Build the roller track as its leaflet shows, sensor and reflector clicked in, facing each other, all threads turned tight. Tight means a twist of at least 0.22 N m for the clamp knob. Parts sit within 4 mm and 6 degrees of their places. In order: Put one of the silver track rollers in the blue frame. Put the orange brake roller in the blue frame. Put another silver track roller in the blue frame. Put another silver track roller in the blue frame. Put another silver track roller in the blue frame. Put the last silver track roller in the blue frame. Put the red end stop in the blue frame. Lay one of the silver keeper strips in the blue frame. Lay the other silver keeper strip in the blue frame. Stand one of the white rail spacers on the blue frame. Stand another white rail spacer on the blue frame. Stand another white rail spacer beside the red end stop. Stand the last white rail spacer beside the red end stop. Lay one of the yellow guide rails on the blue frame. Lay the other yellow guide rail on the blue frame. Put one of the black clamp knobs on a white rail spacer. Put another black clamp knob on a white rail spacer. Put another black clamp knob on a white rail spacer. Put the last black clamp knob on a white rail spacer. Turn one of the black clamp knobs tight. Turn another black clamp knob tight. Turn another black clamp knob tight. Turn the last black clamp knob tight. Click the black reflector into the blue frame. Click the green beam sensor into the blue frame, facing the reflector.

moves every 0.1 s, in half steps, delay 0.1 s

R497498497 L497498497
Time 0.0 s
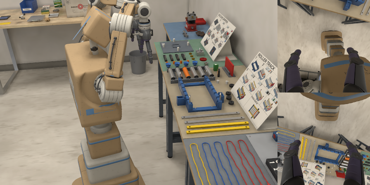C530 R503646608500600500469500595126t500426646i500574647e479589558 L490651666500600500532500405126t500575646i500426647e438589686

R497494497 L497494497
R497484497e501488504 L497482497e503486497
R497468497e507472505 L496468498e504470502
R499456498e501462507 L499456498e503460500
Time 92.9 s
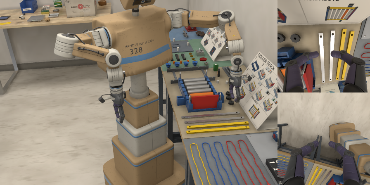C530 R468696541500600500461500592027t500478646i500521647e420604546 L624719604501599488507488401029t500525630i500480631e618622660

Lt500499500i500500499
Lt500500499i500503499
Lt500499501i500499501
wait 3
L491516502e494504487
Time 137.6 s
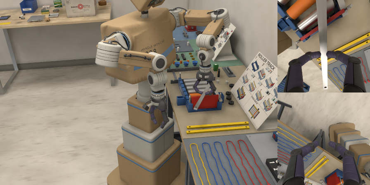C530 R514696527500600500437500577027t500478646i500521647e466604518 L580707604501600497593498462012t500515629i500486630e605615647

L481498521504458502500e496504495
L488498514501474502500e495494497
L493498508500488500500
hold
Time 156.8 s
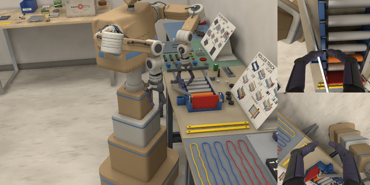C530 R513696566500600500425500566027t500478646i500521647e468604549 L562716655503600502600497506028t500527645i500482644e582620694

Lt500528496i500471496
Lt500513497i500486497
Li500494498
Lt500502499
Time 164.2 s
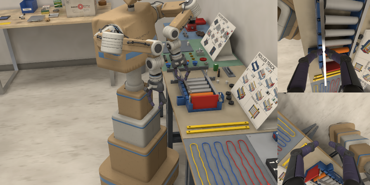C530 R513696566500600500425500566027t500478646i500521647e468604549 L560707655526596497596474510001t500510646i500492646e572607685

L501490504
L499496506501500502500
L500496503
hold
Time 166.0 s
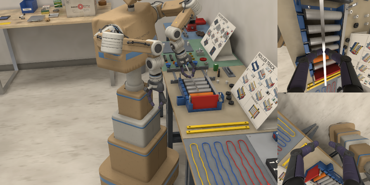C530 R513696566500600500425500566027t500478646i500521647e468604549 L574707663540592502592460506001t500510646i500492646e573606688

L557510539501500476500
L548520528501500476500
L538532518502500478500
L530538509502500480500e479548471
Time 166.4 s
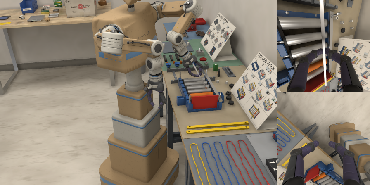C530 R513696566500600500425500566027t500478646i500521647e468604549 L586710670555583503583445505001t500510646i500492646e574611686

L524540504501500482500
L514532504498500488500
L505520503498500494500
L501516504500500497500
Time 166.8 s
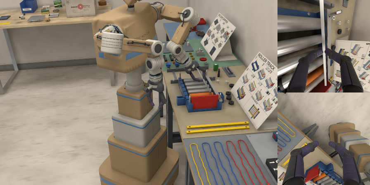C530 R513696566500600500425500566027t500478646i500521647e468604549 L592719671565576504576435505001t500510646i500492646e570621681

L500512503
L498506501
hold
hold
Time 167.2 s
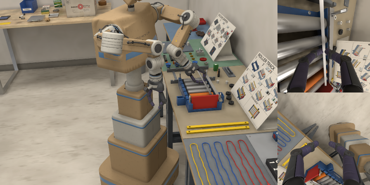C530 R513696566500600500425500566027t500478646i500521647e468604549 L593722671566575504575434505001t500510646i500492646e569624681

hold
Lt500489495i500519490
Lt500501500i500501500
Lt500502500i500498500
Lt500504500i500496500
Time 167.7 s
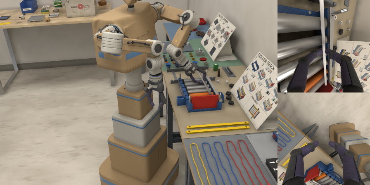C530 R513696566500600500425500566027t500478646i500521647e468604549 L593722671566575504575434505004t500512646i500491647e569624681

Lt500508499i500490499
Lt500508500i500490500
Lt500505500i500494500
Lt500501500i500497500
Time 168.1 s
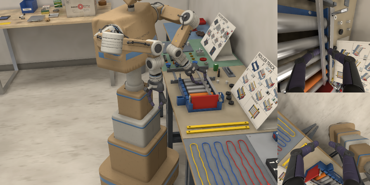C530 R513696566500600500425500566027t500478646i500521647e468604549 L593722671566575504575434505022t500520646i500481647e569624681

hold
hold
Li500501499
hold
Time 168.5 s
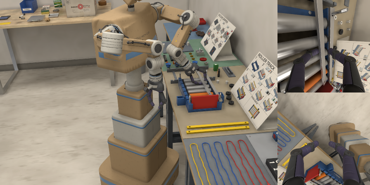C530 R513696566500600500425500566027t500478646i500521647e468604549 L593722671566575504575434505024t500520646i500479647e569624681

L495498504i500502499
L493496503i500502500
L491496502i500503500
L491496502i500501500
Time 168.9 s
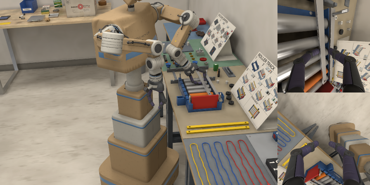C530 R513696566500600500425500566027t500478646i500521647e468604549 L592722671566575504575434505023t500520646i500480646e569624680

L490498503
L491496502e501506502
L494486502e507498505
L498476504t500503500i500497500
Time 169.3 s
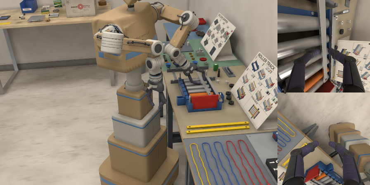C530 R513696566500600500425500566027t500478646i500521647e468604549 L590721671566575504575434505022t500520646i500481646e568625680

L500472503499500506500
L500472503499500511500
L500478503499500518500
L500484503499500524500
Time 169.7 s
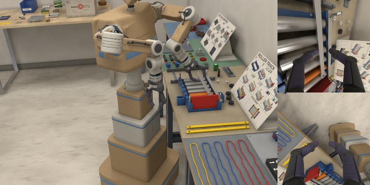C530 R513696566500600500425500566027t500478646i500521647e468604549 L590716671561579504579439505027t500523646i500479646e572619683

L500486503499500524500
L500486503499500524500
L500486503497500525500
L500486503497500525500
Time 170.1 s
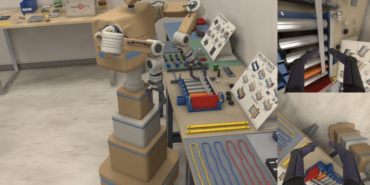C530 R513696566500600500425500566027t500478646i500521647e468604549 L590713671546589503589454505028t500523646i500478646e580612693

L501486504499500524500
L501488504499500524500
L500490503498500520500
L500492503497500513500
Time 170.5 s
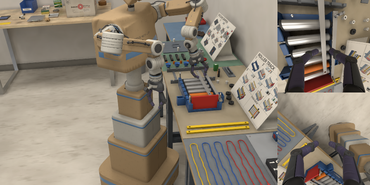C530 R513696566500600500425500566027t500478646i500521647e468604549 L589711671529596502595471506028t500523646i500478646e586609704

L498494501498500507500
hold
hold
L500498503
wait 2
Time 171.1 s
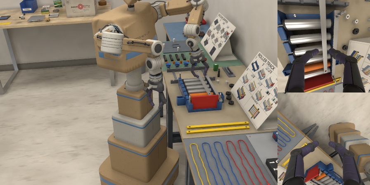C530 R513696566500600500425500566027t500478646i500521647e468604549 L589711671525597501597475506028t500523646i500478646e588608708

hold
Lt500507503i500492503
Lt500520505i500476505
Lt500541503i500460503
Lt500540498i500457497
Lt500530495i500469495
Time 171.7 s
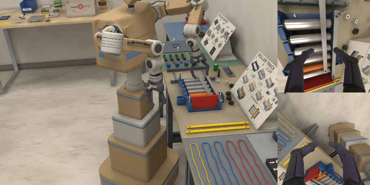C530 R513696566500600500425500566027t500478646i500521647e468604549 L589711671525597501597475506071t500544651i500457651e588608708

Li500484496
Lt500506498
hold
hold
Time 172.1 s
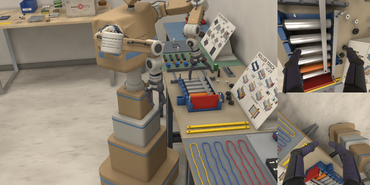C530 R513696566500600500425500566027t500478646i500521647e468604549 L589711671525597501597475506126t500574646i500427647e588608708

L501492507501500504500t500495500i500506500
L504486512500500510500t500487500i500512500
L511480520499498518500i500511500
L516474526499498524500t500490499i500510499
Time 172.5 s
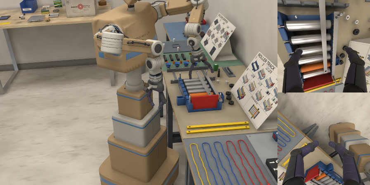C530 R513696566500600500425500566027t500478646i500521647e468604549 L590709672522598501597478506119t500568647i500433647e589607710

L514472527497500525500t500494500i500510500
L510474522496500521500t500495500i500511500
L507482515498500514500t500495500i500511500
L505488509500498510500t500494500i500511499
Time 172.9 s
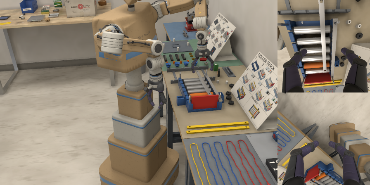C530 R513696566500600500425500566027t500478646i500521647e468604549 L592704677505600500600495506095t500557646i500446647e592605723

L502494506t500493500i500511494
Lt500492500i500512489
Lt500492499i500513486
Lt500492495i500511489
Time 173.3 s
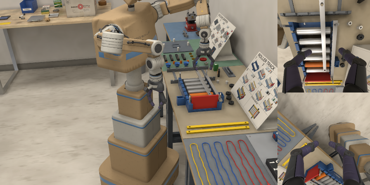C530 R513696566500600500425500566027t500478646i500521647e468604549 L593703678500600500600500507071t500549646i500461641e592604725

Lt500492492i500510494
Lt500491490i500509498
Lt500489488i500506499
Lt500490492i500504500
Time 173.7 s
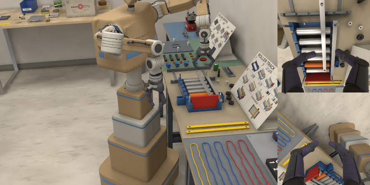C530 R513696566500600500425500566027t500478646i500521647e468604549 L593703678500600500600500507047t500538638i500474631e592604725

Lt500493495
Lt500495499
Lt500495500
Lt500495500
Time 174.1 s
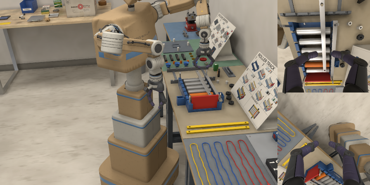C530 R513696566500600500425500566027t500478646i500521647e468604549 L593703678500600500600500507033t500527630i500478631e592604725

hold
hold
hold
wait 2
L499514496e499510483
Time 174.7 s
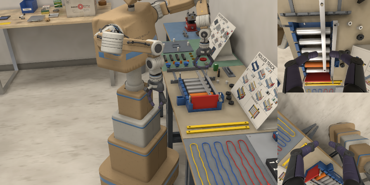C530 R513696566500600500425500566027t500478646i500521647e468604549 L593703678500600500600500507028t500522630i500478631e592604725

L498536488e500524472
L499562480e501544460
L498582476
L499578483
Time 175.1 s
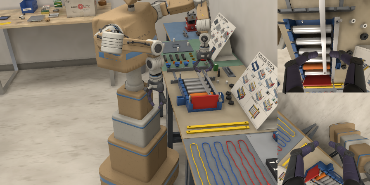C530 R513696566500600500425500566027t500478646i500521647e468604549 L593711675500600500600500507028t500522630i500478631e592609719

L499560496t500497500i500505500e503560487
L498538504e502546499
L498524504t500497500i500505500
L498510501t500497500i500505500
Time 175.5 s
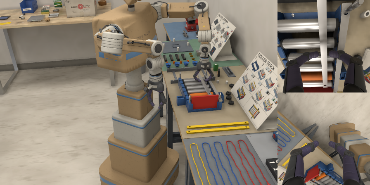C530 R513696566500600500425500566027t500478646i500521647e467604549 L593725672500600500600500507022t500520630i500481631e593621715

L498502501500502500500t500497500i500505500
Lt500497500i500505500
Lt500496500i500499500
Lt500495497i500509495
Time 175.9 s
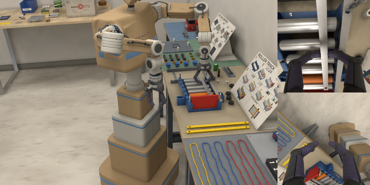C530 R513696566500600500425500566027t500478646i500521647e468604549 L593727672500600500600500506015t500517631i500485631e593622715

L498498504t500490493i500518488
Lt500486490i500525482
Li500523484
L498488501t500486492i500525484
L498476501
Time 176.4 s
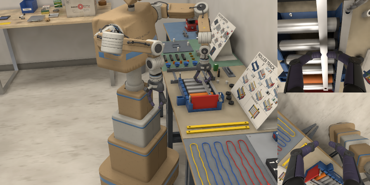C530 R513696566500600500425500566027t500478646i500521647e468604549 L593727672500600500600500506011t500515628i500487630e593622715

L492456499i500525483
L481438492
L455438480
L428450465
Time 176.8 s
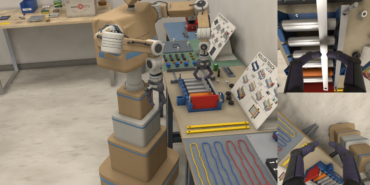C530 R513696566500600500425500566027t500478646i500521647e467604549 L592718671500600500600500506011t500515629i500487631e593617716

L412472455
L408490453e471496436
L414496457
L424496463
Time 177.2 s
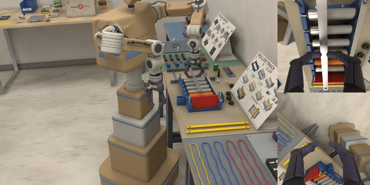C530 R513696566500600500425500566027t500478646i500521647e467604549 L574712662500600500600500507011t500515629i500487631e588613706

L446498474
L467498488
L485498497498502501500
hold
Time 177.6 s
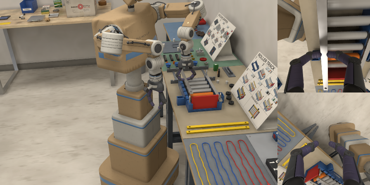C530 R513696566500600500425500566027t500478646i500521647e468604549 L562712656500600500600500507011t500515629i500487631e583614697

hold
L500496503
hold
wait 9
L500500503
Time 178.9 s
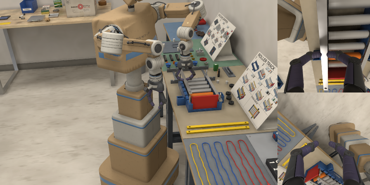C530 R513696566500600500425500566027t500478646i500521647e467604549 L561712655500600500600500506011t500515629i500487631e583615697

L498504501503500500500
L498506501t500486493i500525481
L500506503503500500500
L498504504503500500500
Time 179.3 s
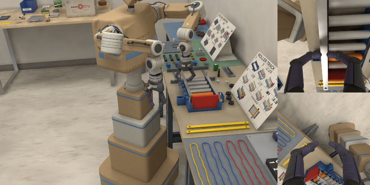C530 R513696566500600500425500566027t500478646i500521647e467604549 L561714655500600502600500506011t500515629i500487631e582616696

L498502507
hold
L497498503
L496498501
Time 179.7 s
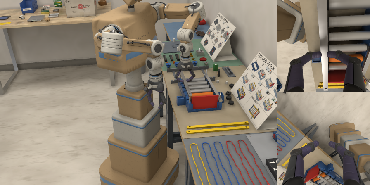C530 R513696566500600500425500566027t500478646i500521647e468604549 L561715656499600503600500506011t500516630i500488630e582616695

L497498497
L502500499
L504500502
L505498503
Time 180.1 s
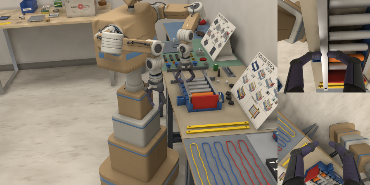C530 R513696566500600500425500566027t500478646i500521647e467604549 L561715655499600503600500505011t500516630i500488630e582617694

L502498506
L499498508
L496500508
L494500505
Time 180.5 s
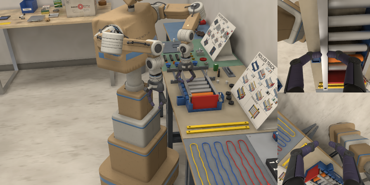C530 R513696566500600500425500566027t500478646i500521647e468604549 L562715655499600503600500505011t500516630i500488630e582617695

L493498503
L496498501
L499500498
L502500499
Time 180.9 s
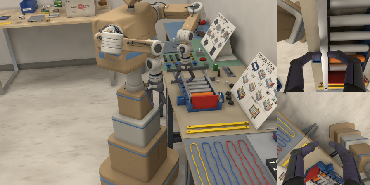C530 R513696566500600500425500566027t500478646i500521647e467604549 L561716655499600503600500506011t500516630i500488630e582617694

L503498500
L505498503
L502498506t500485491i500524483
L499498508
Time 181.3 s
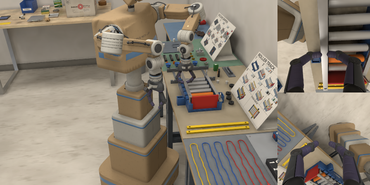C530 R513696566500600500425500566027t500478646i500521647e468604549 L562716655499600503600500505011t500516630i500488630e582618694

L496498508
L497500505
L497500503
L498498501
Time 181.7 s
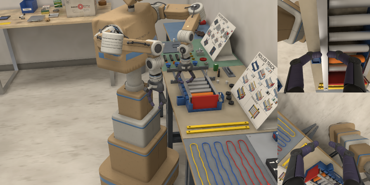C530 R513696566500600500425500566027t500478646i500521647e467604549 L561717655499600503600501506011t500516630i500488630e582618695

hold
hold
hold
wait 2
L500500503
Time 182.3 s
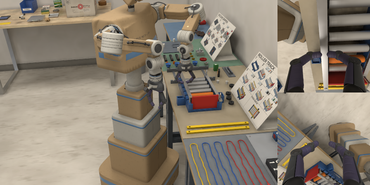C530 R513696566500600500425500566027t500478646i500521647e468604549 L561717655499600503600500506011t500516630i500488630e582618694

L500504503
L498506504
L499502506
L498500504
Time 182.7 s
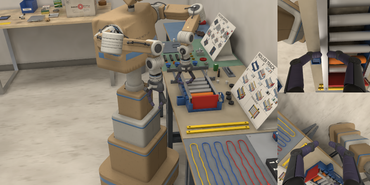C530 R513696566500600500425500566027t500478646i500521647e467604549 L561718655499600503600500505011t500516630i500488630e582619694

hold
L497498503
L498498501
L500500500
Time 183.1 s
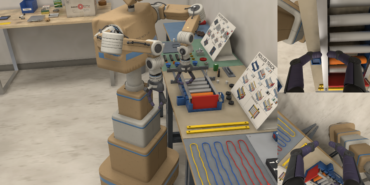C530 R513696566500600500425500566027t500478646i500521647e467604549 L561718655499600503600500506011t500516630i500488630e582619694

L501500502
L503500503
hold
L501498507
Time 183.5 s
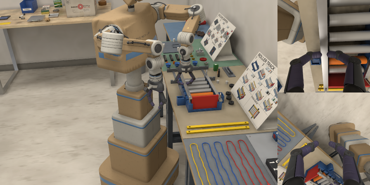C530 R513696566500600500425500566027t500478646i500521647e468604549 L561719655499600503600501505011t500516630i500488630e582620694

hold
L498500504
L497500503
L497500503
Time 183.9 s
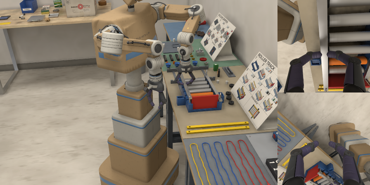C530 R513696566500600500425500566027t500478646i500521647e468604549 L561720655500600503600500506011t500516630i500488630e582620694

L497498500
L498498501
L500498503
L501500504
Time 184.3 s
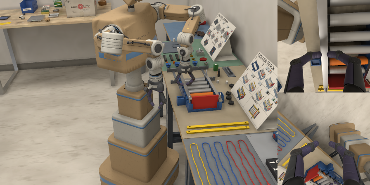C530 R513696566500600500425500566027t500478646i500521647e468604549 L561720655499600503600500506011t500516630i500488630e582620694

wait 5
L500496503
hold
hold
L500508503498500501500
L498520504
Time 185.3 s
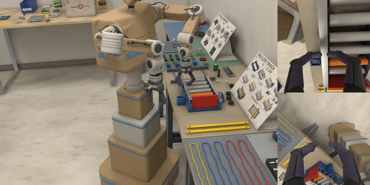C530 R513696566500600500425500566027t500478646i500521647e467604549 L561720655499600503600500505011t500516630i500488630e582621694

L498526504497500500500
L500524503
L500518503497498500500
L500510503t500488493i500519489
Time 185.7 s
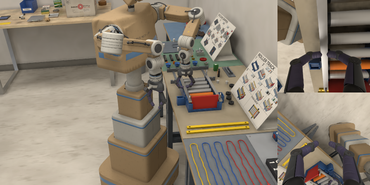C530 R513696566500600500425500566027t500478646i500521647e468604549 L561726655499600502600501505011t500516630i500488630e582625694

L500506503t500496498i500507497
L498502504t500501500i500499500
L498500504t500503500i500498500
Lt500505500i500496499
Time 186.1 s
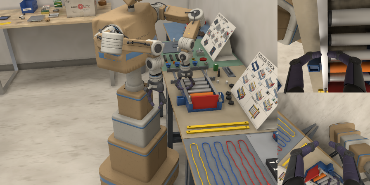C530 R513696566500600500425500566027t500478646i500521647e468604549 L561728655499600501600501506013t500517630i500487631e582627694

Lt500507500i500491499
Lt500505500
Lt500501500i500495500
hold
